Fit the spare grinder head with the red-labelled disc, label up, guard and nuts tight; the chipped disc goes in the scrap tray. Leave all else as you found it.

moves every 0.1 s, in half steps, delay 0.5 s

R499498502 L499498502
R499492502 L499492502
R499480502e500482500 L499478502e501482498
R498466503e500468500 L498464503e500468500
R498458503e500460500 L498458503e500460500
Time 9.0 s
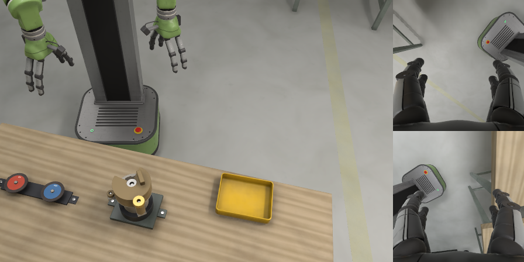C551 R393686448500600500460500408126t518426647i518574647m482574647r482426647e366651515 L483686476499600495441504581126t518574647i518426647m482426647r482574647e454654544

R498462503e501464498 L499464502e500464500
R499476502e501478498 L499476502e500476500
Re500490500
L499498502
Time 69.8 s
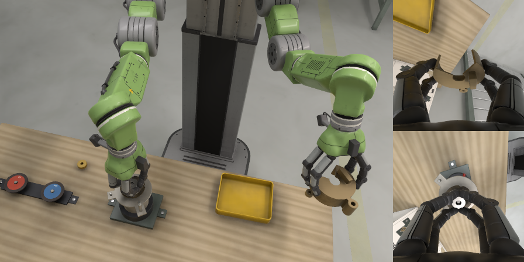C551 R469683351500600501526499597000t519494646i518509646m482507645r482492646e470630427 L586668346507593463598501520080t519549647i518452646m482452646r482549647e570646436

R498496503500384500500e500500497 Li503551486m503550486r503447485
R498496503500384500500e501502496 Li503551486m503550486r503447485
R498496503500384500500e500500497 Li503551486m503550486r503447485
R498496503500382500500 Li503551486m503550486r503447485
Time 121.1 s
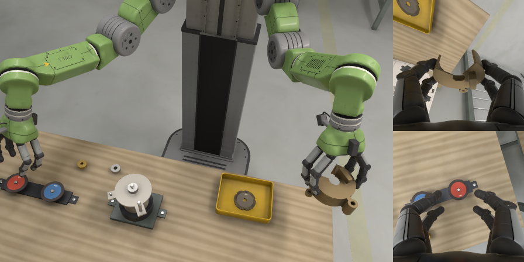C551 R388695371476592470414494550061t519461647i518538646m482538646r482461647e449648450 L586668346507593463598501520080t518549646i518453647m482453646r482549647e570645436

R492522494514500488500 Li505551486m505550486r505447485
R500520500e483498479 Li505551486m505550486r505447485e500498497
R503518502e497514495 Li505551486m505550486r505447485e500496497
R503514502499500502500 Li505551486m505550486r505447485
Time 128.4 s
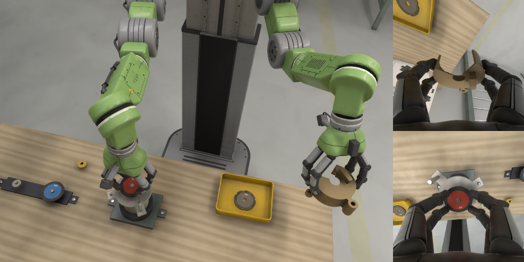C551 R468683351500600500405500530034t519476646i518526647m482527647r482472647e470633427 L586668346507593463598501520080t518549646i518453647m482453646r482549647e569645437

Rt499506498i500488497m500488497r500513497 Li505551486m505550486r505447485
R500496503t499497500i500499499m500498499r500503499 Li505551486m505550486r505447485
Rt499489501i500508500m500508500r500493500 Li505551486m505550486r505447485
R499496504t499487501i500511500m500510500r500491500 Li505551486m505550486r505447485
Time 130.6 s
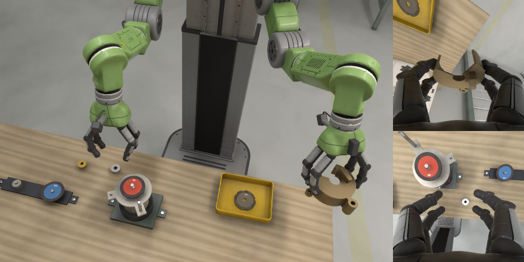C551 R453684375497597474401500512059t518463647i518537647m482537647r482463647e468646464 L586668346507593463598501520080t518549646i518453647m482453646r482549647e570645436

R497512508503500500500 Li505551486m505550486r505447485
Li505550486m505550486r505447485
Li505550486m505550486r505447485
R500498503 Li505551486m505550486r505447485
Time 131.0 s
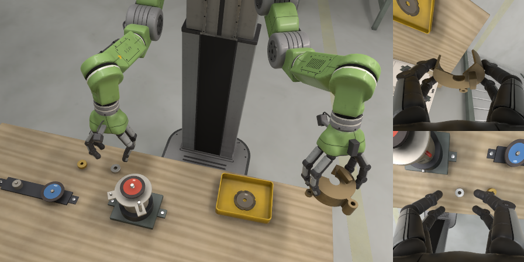C551 R450696382497599484400498508059t518463647i518537647m482537647r482463647e468648466 L586668346507593463598501520080t518549646i518453647m482453646r482549647e569645437

Rt500501500i500499500m500499500r500501500 Li505551486m505550486r505447485
R499504502503500500500t500507500i500493500m500493500r500507500 Li505551486m505550486r505447485
R498514499506500499500t500512500i500488500m500488500r500512500 Li505550486m505550486r505447485
R498528493512500497500t500512500i500488500m500488500r500512500 Li505550486m505550486r505447485
R497540488518500496500t500512500i500487500m500488500r500512500 Li505551486m505550486r505447485
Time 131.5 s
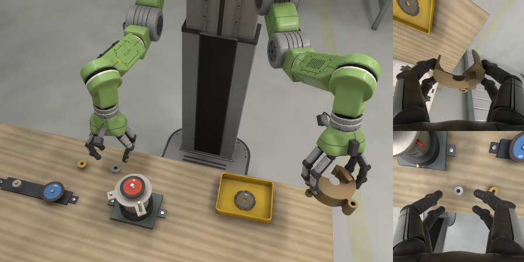C551 R450697383497599486400498508059t518463647i518537647m482537647r482463647e468648467 L586668346507593463598501520080t518549646i518453647m482453646r482549647e569645436

R496540489515500497500t500503499i500495499m500495499r500506499 Li505551486m505550486r505447485
R498534493510500497500t500501500i500499500m500499500r500502500 Li505551486m505550486r505447485
R498530499506500499500t500501500i500499500m500499500r500501500 Li505550486m505550486r505447485
R500526503t500505500i500494499m500494499r500506499 Li505550486m505550486r505447485
R502522504t500502500i500497500m500497500r500503500 Li505551486m505550486r505447485
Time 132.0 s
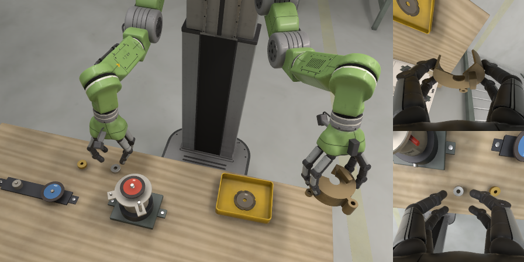C551 R450702382498600493400499508035t518475647i518526647m482526647r482474647e466648460 L586668346507593463598501520080t518549646i518453647m482453646r482549647e569645437

R500516503t500502499i500496499m500497499r500504499 Li505551486m505550486r505447485
R499508502t500500501i500501500m500501500r500499500 Li505550486m505550486r505447485
R499504502 Li505550486m505550486r505447485
Rt500500501m500501501 Li505550486m505550486r505447485
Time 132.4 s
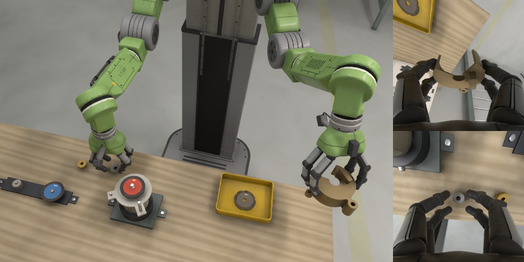C551 R449710381500600501400500508027t518478646i518522647m482522646r482479647e466649456 L586668346507593463598501520080t518549646i518453647m482453646r482549647e569645437

Li505551486m505550486r505447485
Rt500503499 Li505551486m505550486r505447485
Rt500506499i500496500m500495500r500504500 Li505550486m505550486r505447485
Li505550486m505550486r505447485
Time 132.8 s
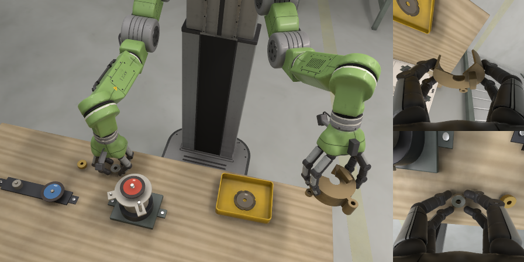C551 R449713381500600500400500508021t518481647i518518646m482518646r482482646e466650456 L586668346507593463598501520080t518549646i518453647m482453646r482549647e569645437

Rt500505500m500495500r500504500 Li505550486m505550486r505447485
Rt500504500i500496500m500495500r500504500 Li505551486m505550486r505447485
Rt500504500i500496500m500495500r500504500 Li505551486m505550486r505447485
Rt500505500i500496500m500495500r500504500 Li505550486m505550486r505447485
Rt500499500i500496500m500495500r500504500 Li505550486m505550486r505447485
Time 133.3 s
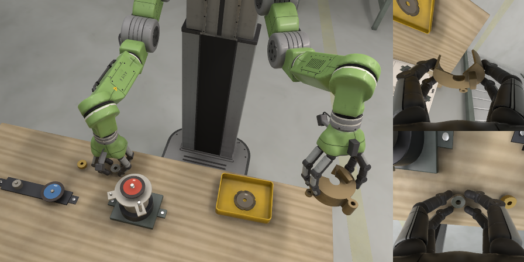C551 R449713381500600500400500508017t518485646i518518646m482517647r482483646e466650456 L586668346507593463598501520080t518549646i518453647m482453646r482549647e569645437

Rt500499500i500499500m500494500r500504500 Li505550486m505550486r505447485
Ri500501500m500493499r500504500 Li505551486m505550486r505447485
Rt500503499i500498499m500497498r500502499 Li505551486m505550486r505447485
Rt500506497i500493497m500494496r500506497 Li505550486m505550486r505447485
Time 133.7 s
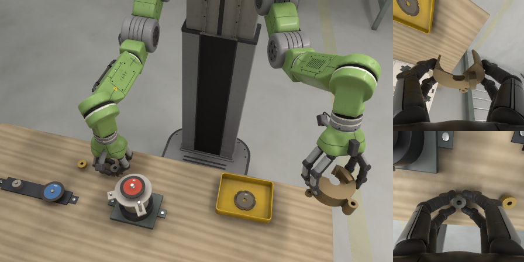C551 R449713381500600500400500507008t518489647i518513646m482512647r482487646e466650456 L586668346507593463598501520080t518549646i518453647m482453646r482549647e569645437

Rt500506498 Li505550486m505550486r505447485
Rt500504498i500495498r500504498 Li505550486m505550486r505447485
Rt500503499i500496499m500495498r500503499 Li505551486m505550486r505447485
Li505551486m505550486r505447485
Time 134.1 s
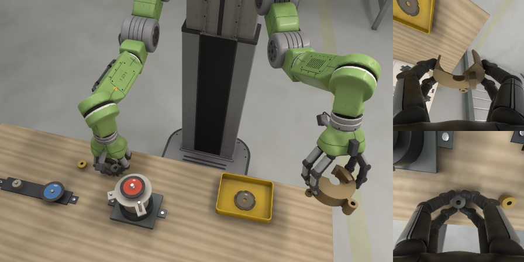C551 R449713381500600500400500508008t519489647i518512646m482508648r482490647e466650456 L586668346507593463598501520080t518549646i518453647m482453646r482549647e569645437

Li505550486m505550486r505447485
Li505550486m505550486r505447485
R499488502 Li505550486m505550486r505447485
R500476500 Li505550486m505550486r505447485
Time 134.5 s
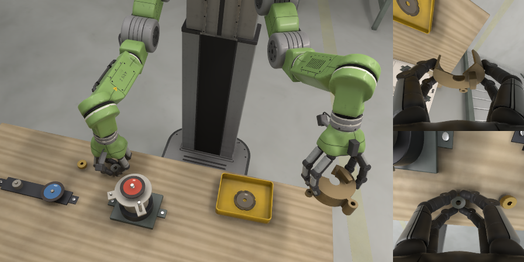C551 R449713381500600500400500507004t519491646i518510646m482507646r482492646e466650456 L586668346507593463598501520080t518549646i518453647m482453646r482549647e569645437

R503462500496498499500 Li505550486m505550486r505447485
R505448497492496501500 Li505550486m505550486r505447485
R511432489480494502500 Li505550486m505550486r505447485
R519416476465490506500 Li505550486m505550486r505447485
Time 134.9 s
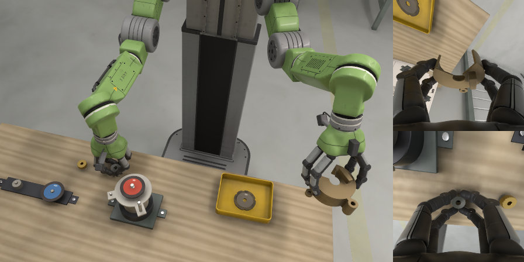C551 R449713381500600500400500507004t519490646i518510646m482507646r482491646e466650456 L586668346507593463598501520080t518549646i518453647m482453646r482549647e569645437

R525406469461486507500 Li505550486m505550486r505447485
R528400464464482507500 Li505550486m505550486r505447485
R531400458472482506500 Li505550486m505550486r505447485
R533402452482480506500 Li505550486m505550486r505447485
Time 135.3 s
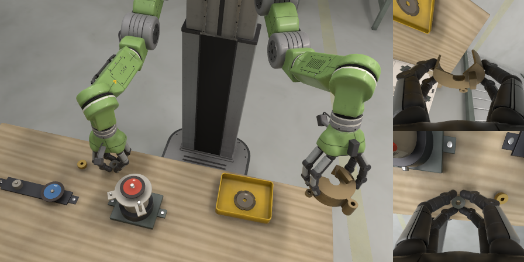C551 R450704379499600495400499505004t519490646i518510646m482507646r482491646e466648459 L586668346507593463598501520080t518549646i518453647m482453646r482549647e569645437

R535416443499478504500 Li505550486m505550486r505447485
R538434438515478504500e501448399 Li505550486m505550486r505447485
R537466440532478502500e504442381 Li505550486m505550486r505447485
R532504446543480501500e506432380 Li505550486m505550486r505447485e502508497
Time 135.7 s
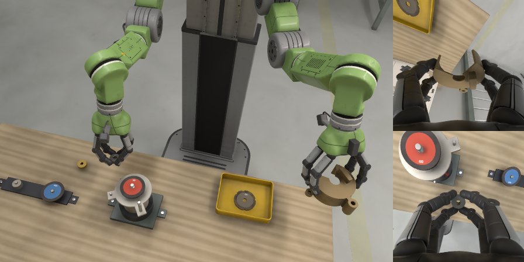C551 R457680370496594466400493494004t519490646i518510646m482507646r482491646e468646463 L586668346507593463598501520080t518549646i518453647m482453646r482549647e569645436

R524524460541484499500 Li505550486m505550486r505447485
R517530475531490499500t499504499i500495498m500495498r500504498 Li505550486m505550486r505447485
R509530489517494498500m500494498r500505498 Li505550486m505550486r505447485
R503534500 Li505550486m505550486r505447485
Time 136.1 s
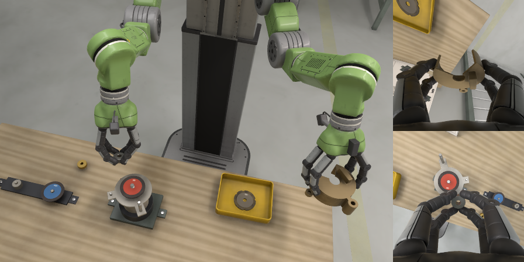C551 R464667358498596471403491479004t519490646i518510646m482507646r482491646e469636444 L586668346507593463598501520080t518549646i518453647m482453646r482549647e569645437

R498530503i500494498 Li505550486m505550486r505447485
R496522505t500503499i500496499m500496499r500503499 Li505550486m505550486r505447485
R498512503 Li505550486m505550486r505447485
R499506502500500500500 Li505550486m505550486r505447485
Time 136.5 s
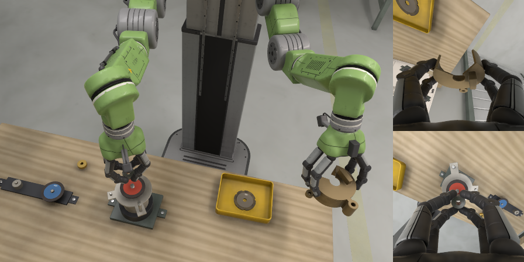C551 R469673351500600499405499467004t519490646i518510646m482507646r482492646e470626427 L586668346507593463598501520080t518549646i518453647m482453646r482549647e570646436

Li505550486m505550486r505447485
Li505550486m505550486r505447485
Li505550486m505550486r505447485
R499498504 Li505550486m505550486r505447485
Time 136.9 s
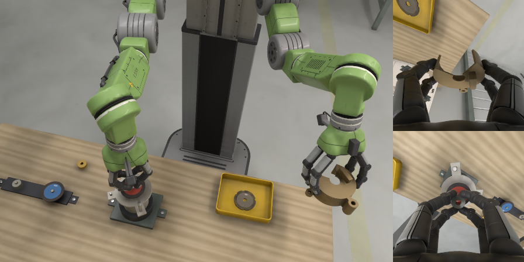C551 R469679351500600500406500467004t519490647i518510646m482507646r482491646e470629427 L586668346507593463598501520080t518549646i518453647m482453646r482549647e570646436

R499502504 Li505550486m505550486r505447485
R499504502 Li505550486m505550486r505447485
R499506502 Li505550486m505550486r505447485
R499506502 Li505550486m505550486r505447485
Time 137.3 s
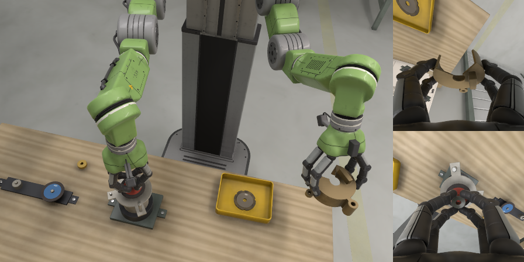C551 R469680351500600500406500467004t519491647i518510646m482507646r482491646e470629427 L586668346507593463598501520080t518549646i518453647m482453646r482549647e570646436

R500508503 Li505550486m505550486r505447485
Li505550486m505550486r505447485
Li505550486m505550486r505447485
Li505550486m505550486r505447485
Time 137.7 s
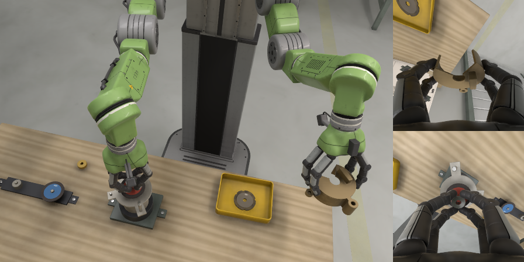C551 R469680351500600500406500467004t519491647i518510646m482507646r482491646e470630427 L586668346507593463598501520080t518549646i518453647m482453646r482549647e570646436

Li505550486m505550486r505447485
R500500503500502500500t499504498i500495498m500494497r500505498 Li505550486m505550486r505447485
R500500503500536500500i500494498m500493497r500506498 Li505550486m505550486r505447485
R499500502500582500500t499505498i500493497 Li505550486m505550486r505447485
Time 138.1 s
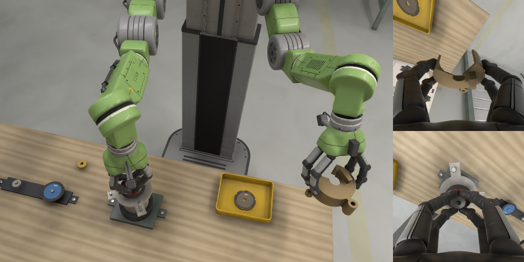C551 R469682351500600500406500467003t519491646i518510646m482507647r482491646e470631427 L586668346507593463598501520080t518549646i518453647m482453646r482549647e570646436

R499500502500608500500t500504499i500494498 Li505550486m505550486r505447485
R499500502500616500500i500494498m500492497r500506498 Li505550486m505550486r505447485
R499500502500618500500t500505498 Li505550486m505550486r505447485
R499500502500618500500 Li505550486m505550486r505447485
R499500502500618500500 Li505550486m505550486r505447485
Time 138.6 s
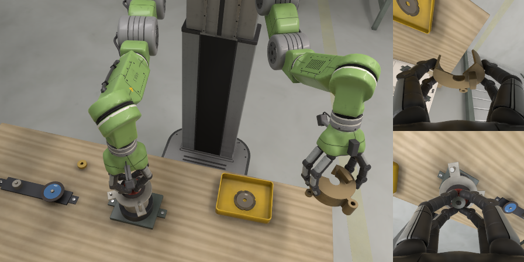C551 R469682351500600500401500485002t519491646i518509646m482507646r482492646e470632427 L586668346507593463598501520080t518549646i518453647m482453646r482549647e570646436

R498500503500618500500 Li505550486m505550486r505447485
R498498503500618500500 Li505550486m505550486r505447485
R499498502500616500500 Li505550486m505550486r505447485
R499500502500616500500 Li505550486m505550486r505447485
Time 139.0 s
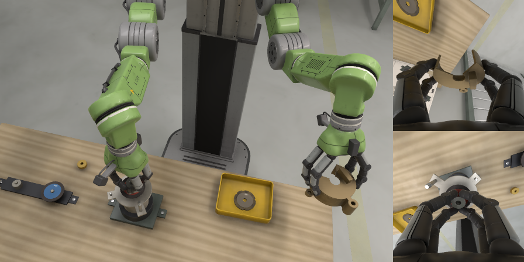C551 R469682351500600500425500566001t519492646i518509646m482507646r482492646e470636426 L586668346507593463598501520080t518549646i518453647m482453646r482549647e570646436

R498500503500618500500 Li505550486m505550486r505447485
R498498503500618500500e501502496 Li505550486m505550486r505447485e500502497
R498498503500618500500 Li505550486m505550486r505447485
R498500503500618500500 Li505550486m505550486r505447485
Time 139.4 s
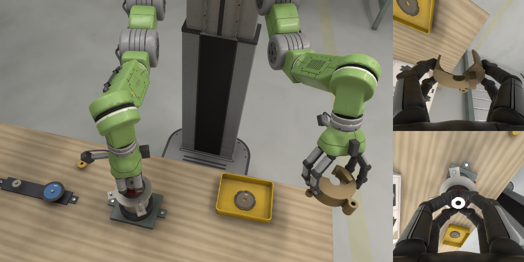C551 R469682351500600500503500600001t519492646i518509646m482507646r482492646e470641425 L586668346507593463598501520080t518549646i518453647m482453646r482549647e570646436

R498498503500618500500 Li505550486m505550486r505447485
R499498504500616500500 Li505550486m505550486r505447485
R499498504501616498500 Li505550486m505550486r505447485
R499498504501618498500 Li505550486m505550486r505447485
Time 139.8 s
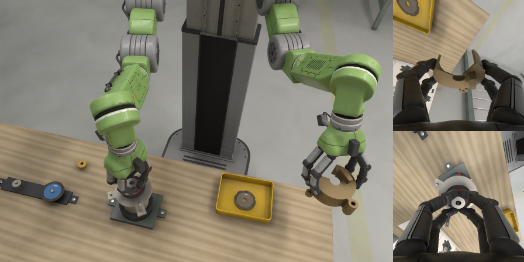C551 R469682351500600500579500561001t519492646i518509646m482507647r482492646e470643425 L586668346507593463598501520080t518549646i518453647m482453646r482549647e570646436

R499498504500618500500 Li505550486m505550486r505447485
R499498504500618500500 Li505550486m505550486r505447485
R499498504500618500500 Li505550486m505550486r505447485
R499498504500616500500 Li505550486m505550486r505447485
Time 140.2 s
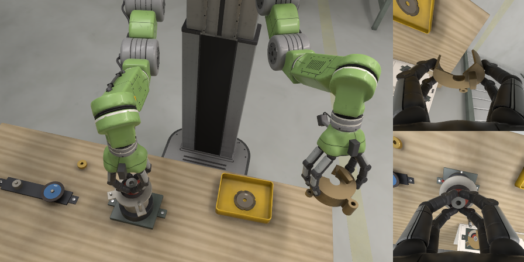C551 R469682351500600500598500478001t519492646i518509646m482507647r482492646e470646423 L586668346507593463598501520080t518549646i518453647m482453646r482549647e570646436

R499498504500616500500 Li505550486m505550486r505447485
R499498504498618499500 Li505550486m505550486r505447485
R499498504498618499500 Li505550486m505550486r505447485
R499498504500582500500 Li505550486m505550486r505447485
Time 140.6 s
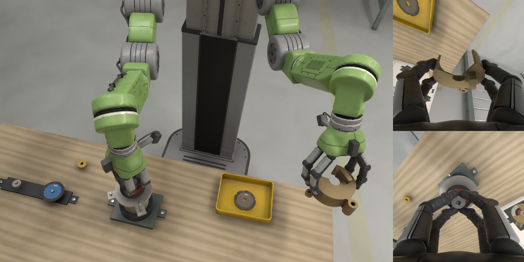C551 R469682351500600500545500411001t519492646i518509646m482507647r482492646e470647423 L586668346507593463598501520080t518549646i518453647m482453646r482549647e570646436

R499498504500536500500 Li505550486m505550486r505447485
Li505550486m505550486r505447485
Rt499503499i500496499m500494498r500504499 Li505550486m505550486r505447485
Li505550486m505550486r505447485
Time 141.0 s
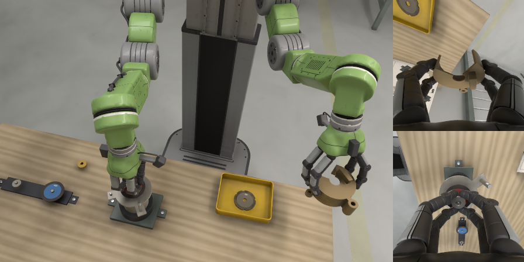C551 R469682351500600500450500413001t519492646i518509646m482507647r482492646e470647423 L586668346507593463598501520080t518549646i518453647m482453646r482549647e570646436

R500498503500498500500t499501499i500497499m500496498r500502499 Li505550486m505550486r505447485
R500498503500496500500t499498500i500501500m500501499r500498500 Li505550486m505550486r505447485
R500498503500494500500t499495500i500504500m500506500r500495500 Li505550486m505550486r505447485
R500496503500494500500t499494500i500505500m500507500r500494500 Li505550486m505550486r505447485
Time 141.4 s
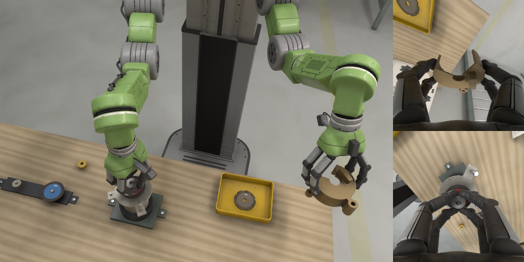C551 R469682351500600500437500422001t519492646i518509646m482507647r482492646e470647423 L586668346507593463598501520080t518549646i518453647m482453646r482549647e570646436

R499496504500462500500i500505500m500507500r500494500 Li505550486m505550486r505447485
R499498504500418500500t500497500m500505500 Li505550486m505550486r505447485
R498498503500392500500t500499500i500501500m500501500r500499500 Li505550486m505550486r505447485
R499498502500384500500 Li505550486m505550486r505447485
R499498502500382500500t500501500i500499500 Li505550486m505550486r505447485
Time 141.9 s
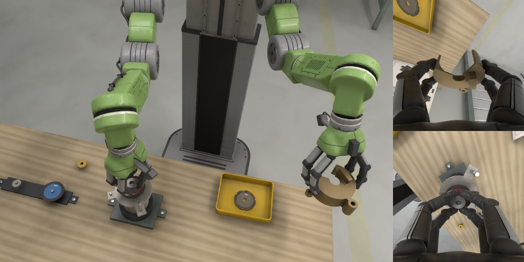C551 R469682351500600500440500420009t518488646i518512646m482512646r482488646e470647423 L586668346507593463598501520080t518549646i518453647m482453646r482549647e570646436

R499498502498384499500m500499500 Li505550486m505550486r505447485
R498498503500384500500 Li505550486m505550486r505447485
R498498503500384500500 Li505550486m505550486r505447485
R500498503500384500500 Li505550486m505550486r505447485
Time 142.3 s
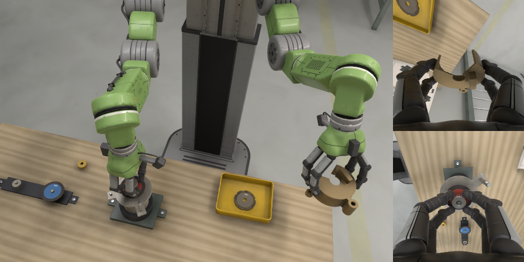C551 R469682351500600500497500400014t518485646i518515646m482515646r482485646e470645424 L586668346507593463598501520080t518549646i518453647m482453646r482549647e570646436

R500498503500384500500 Li505550486m505550486r505447485
R499498504500384500500 Li505550486m505550486r505447485
R498498503500384500500 Li505550486m505550486r505447485
R499498502500384500500 Li505550486m505550486r505447485
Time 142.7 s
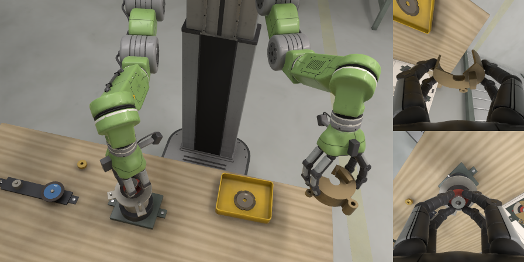C551 R469682351500600500575500434012t518486646i518514646m482514646r482485646e470642425 L586668346507593463598501520080t518549646i518453647m482453646r482549647e570646436

R500500503500384500500 Li505550486m505550486r505447485
R499498504500384500500 Li505550486m505550486r505447485
R499498504500384500500 Li505550486m505550486r505447485
R498498503498384499500 Li505550486m505550486r505447485
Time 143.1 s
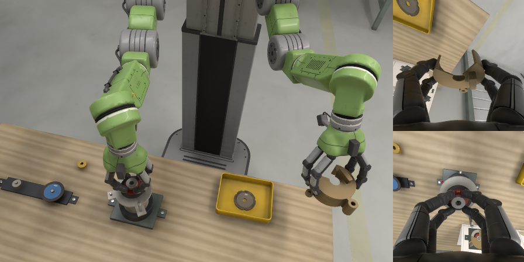C551 R469682351500600500599500515012t518486646i518514646m482514646r482485646e470638426 L586668346507593463598501520080t518549646i518453647m482453646r482549647e570646436

R499498502498382499500 Li505550486m505550486r505447485
R499498502500384500500 Li505550486m505550486r505447485
R500498503500384500500 Li505550486m505550486r505447485
R500498503500384500500 Li505550486m505550486r505447485
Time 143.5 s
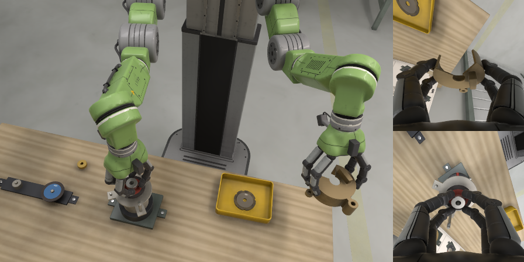C551 R469682351500600501552500585012t518486646i518514646m482514646r482485646e470634426 L586668346507593463598501520080t518549646i518453647m482453646r482549647e570646436

R498498503500384500500 Li505550486m505550486r505447485
R499498504498384499500 Li505550486m505550486r505447485
R499498504498382499500 Li505550486m505550486r505447485
R499500504500382500500e500492500 Li505550486m505550486r505447485
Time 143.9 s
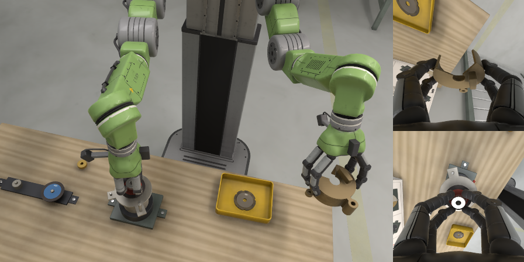C551 R469682351500600501467499595012t518486646i518514646m482514646r482485646e470630427 L586668346507593463598501520080t518549646i518453647m482453646r482549647e570646436

R499498502500386500500 Li505550486m505550486r505447485
R499498502500420500500 Li505550486m505550486r505447485
R499498502500464500500 Li505550486m505550486r505447485
Li505550486m505550486r505447485
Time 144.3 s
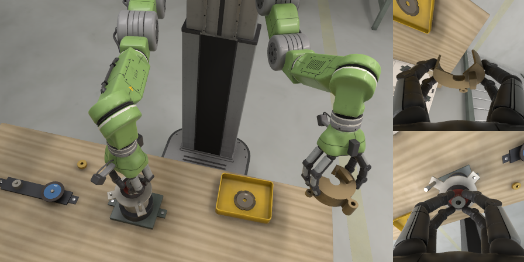C551 R469682351500600500407500536012t518486646i518514646m482514646r482485646e470626428 L586668346507593463598501520080t518549646i518453647m482453646r482549647e570646436

Li505550486m505550486r505447485
Rm500499500 Li505550486m505550486r505447485
R499498504498502499500t500504500i500496500m500495500r500504500 Li505550486m505550486r505447485
R499500504498504499500 Li505550486m505550486r505447485
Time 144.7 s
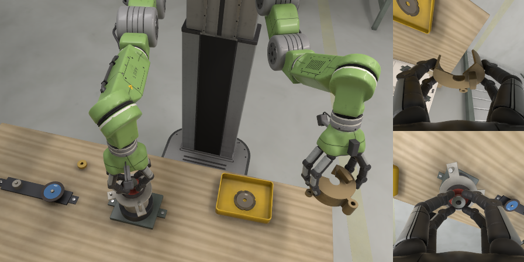C551 R469682351500600500406500467012t518486646i518514646m482514646r482485646e470624428 L586668346507593463598501520080t518549646i518453647m482453646r482549647e570646436

R498500503500504500500t500504500i500496500m500495500r500504500 Li505550486m505550486r505447485
R498500503500506500500t500499500i500500501m500501500r500504500 Li505550486m505550486r505447485
R499500504500540500500i500501500m500501500r500505500 Li505550486m505550486r505447485
R499500504500584500500t500502499i500497499m500496499r500502499 Li505550486m505550486r505447485
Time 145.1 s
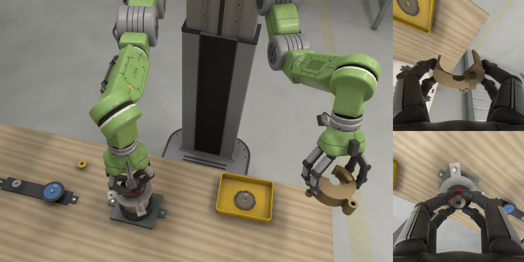C551 R469682351500600500406500467011t518487646i518514646m482513646r482486646e470624428 L586668346507593463598501520080t518549646i518453647m482453646r482549647e570646436

R499500502500610500500t500507498i500492497m500491497r500506497 Li505550486m505550486r505447485
R499500502500616500500i500491497m500491497 Li505550486m505550486r505447485
R499498502500618500500 Li505550486m505550486r505447485
R499498502499618502500m500495498 Li505550486m505550486r505447485
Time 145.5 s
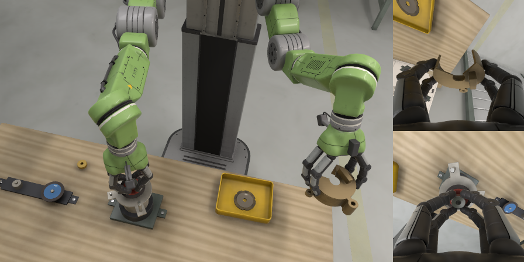C551 R469682351500600500402500480008t518488647i518512647m482512647r482491647e470625428 L586668346507593463598501520080t518549646i518453647m482453646r482549647e570646436

R499498502499618502500m500494497 Li505550486m505550486r505447485
R499498502500616500500 Li505550486m505550486r505447485
R499498502500618500500 Li505550486m505550486r505447485
R498498503500618500500 Li505550486m505550486r505447485
